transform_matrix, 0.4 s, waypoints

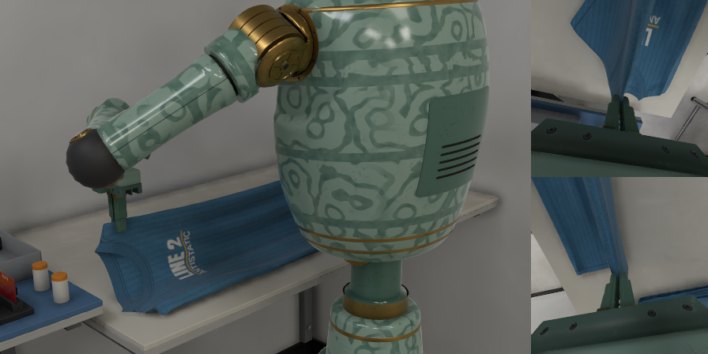R 401 -305 144, 0 0 -100, 100 0 0, 4. L 400 311 144, 1 0 -100, -100 0 -1, 4. Base. Camera -793 1041 614, 70 -66 -27, -69 -72 -2
right matrix: 0.003 1.000 0.004 0.401 1.000 -0.003 -0.002 -0.305 -0.002 0.004 -1.000 0.144; gripper: 0.004
left matrix: -0.003 -1.000 0.006 0.400 -1.000 0.003 0.004 0.311 -0.004 -0.006 -1.000 0.144; gripper: 0.004
base: 0.000 0.000 0.000

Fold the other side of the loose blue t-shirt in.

right matrix: -0.002 1.000 0.000 0.373 1.000 0.002 -0.008 -0.306 -0.008 0.000 -1.000 0.174; gripper: 0.005
left matrix: 0.007 -1.000 0.001 0.372 -1.000 -0.007 0.011 0.310 -0.011 -0.001 -1.000 0.174; gripper: 0.000
